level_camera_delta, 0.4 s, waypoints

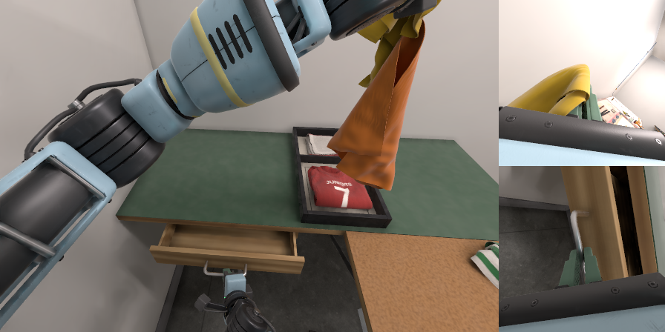R -66 684 280, -28 58 76, 5 -78 62, 10. L 258 -3 393, 78 -9 62, 56 -36 -75, 4. Base. Head 5 42. Camera 1411, 0 67 74, 100 0 0

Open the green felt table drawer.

R495500460500500502490 L500499499500500500496 B500500500 E500500
